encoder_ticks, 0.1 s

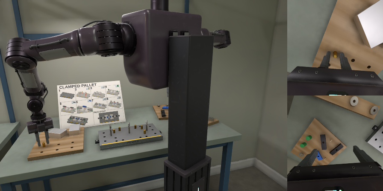R joints 65 90 -79 122 -78 -8 105, 333 -382 189, 0 0 -100, -28 96 0, 110. L joints 80 54 -119 72 -53 5 -71, 484 414 42, 0 0 -100, -4 -100 0, 29. Torso joints 889. Base. Camera -537 547 525, 76 -59 -27, -62 -79 -2
2791,3072,1145,3438,1162,1962,3245,110,2957,2668,696,2873,1450,2103,1240,29,889,0,0,2048

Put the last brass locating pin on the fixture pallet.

2791,3072,1145,3437,1162,1962,3245,110,2949,2662,696,2865,1457,2103,1240,29,889,0,0,2048
